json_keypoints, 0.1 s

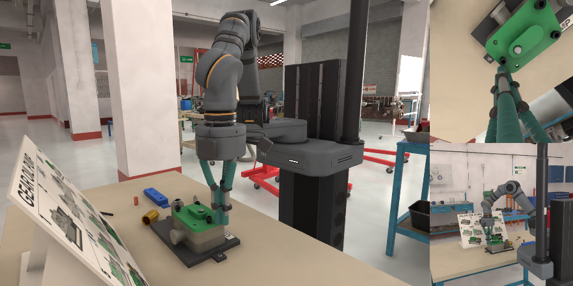R 518 204 880, 0 -1 -100, 1 -100 1, 2. Base. Camera 815 610 1139, -56 -80 -19, -81 58 -3
{"arm": {"points": [517.6, 205.1, 999.5, 517.7, 215.4, 879.5, 518.0, 193.5, 879.6]}, "base": [0.0, 0.0, 0.000]}

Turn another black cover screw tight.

{"arm": {"points": [535.8, 195.8, 1000.7, 535.9, 205.4, 880.7, 536.1, 185.4, 880.7]}, "base": [0.0, 0.0, 0.001]}
